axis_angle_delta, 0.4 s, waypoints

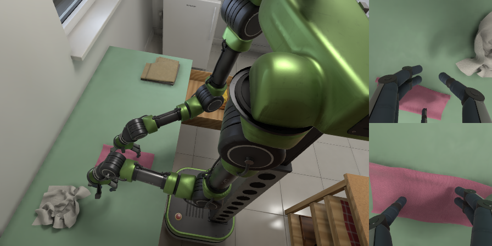R 476 4 180, 0 0 -100, -97 -25 0, 95, tips 0 -57 146, 12 56 147, -12 55 147. L 506 194 231, 0 0 -100, 99 17 0, 32, tips 0 25 145, 12 -24 147, -12 -24 147. Base. Camera 214 471 1190, 0 -58 -82, -99 -14 9

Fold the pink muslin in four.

right position: 0.0 -0.6 0.7; rotation: 0.00 0.02 -1.00 3.0; gripper: 6.1; thumb: 0.0 1.8 0.0; index: 0.0 -1.9 0.0; middle: 0.0 -2.0 0.0
left position: -0.8 -2.8 -0.6; rotation: -0.08 0.12 -0.99 2.2; gripper: 3.2; thumb: 0.0 0.0 0.0; index: 0.0 0.0 0.0; middle: 0.0 0.0 0.0
base: 0.0 0.0 0.0
